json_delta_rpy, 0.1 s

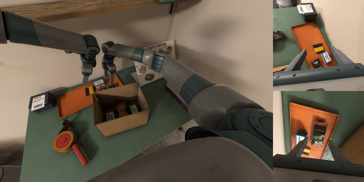R 720 -31 907, -5 23 -97, -97 -25 0, 82. L 690 108 1039, 35 41 -84, 94 -15 31, 98. Base. Head -22 52. Camera 127 -29 1483, 57 -23 -79, -37 -93 0

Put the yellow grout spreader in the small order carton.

{"left": {"position": {"x": 13.7, "y": 3.4, "z": -19.2}, "rotation": {"roll": -1.7, "pitch": 3.0, "yaw": 1.0}}}
